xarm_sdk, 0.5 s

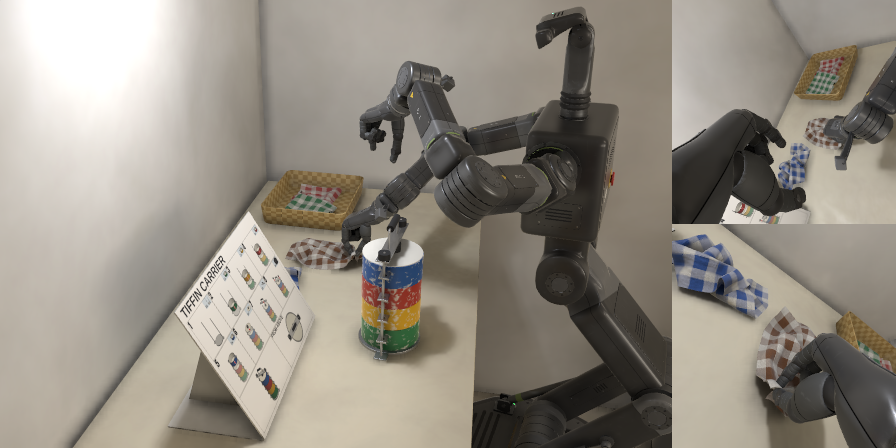R 499 106 48, 7 1 -100, 100 4 7, 0, tips 15 41 123, 16 55 124, 7 45 62, -10 43 56, -22 41 51. L 380 237 394, 7 -4 -100, -86 50 -8, 36, tips 15 -12 125, 15 -82 126, 6 -44 74, -10 -40 66, -21 -39 60. Base. Camera -139 1656 954, 37 -82 -44, -91 -41 0
right.set_servo_cartesian([499.4, 106.3, 47.8, 176.1, -0.3, 92.1])
right.set_gripper_position(0)
right.move_thumb(14.9, 40.9, 122.6)
right.move_index(16.3, 55.4, 123.9)
right.move_middle(6.8, 45.2, 62.3)
right.move_ring(-9.8, 42.9, 56.0)
right.move_little(-22.2, 41.3, 50.8)
left.set_servo_cartesian([380.1, 237.1, 393.6, -175.1, 0.0, -120.1])
left.set_gripper_position(319)
left.move_thumb(15.1, -11.7, 124.6)
left.move_index(15.5, -81.7, 125.5)
left.move_middle(6.5, -43.8, 74.3)
left.move_ring(-9.6, -39.9, 66.0)
left.move_little(-21.5, -38.8, 59.6)
base.move(0.0, 0.0, 0.0)

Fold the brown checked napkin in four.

right.set_servo_cartesian([498.6, 106.1, 48.1, 176.0, -0.3, 92.1])
right.move_thumb(16.9, 56.5, 116.3)
right.move_index(18.9, 40.0, 116.8)
right.move_middle(6.8, 45.2, 62.2)
right.move_ring(-9.9, 43.0, 55.9)
right.move_little(-21.9, 41.3, 50.8)
left.set_servo_cartesian([378.5, 237.4, 393.9, -175.1, 0.0, -120.0])
left.move_thumb(15.2, -11.8, 124.6)
left.move_index(15.7, -82.0, 125.9)
left.move_middle(5.7, -43.6, 74.5)
left.move_ring(-9.6, -39.9, 66.2)
left.move_little(-21.0, -38.9, 59.0)
base.move(-131.3, -16.3, -4.4)
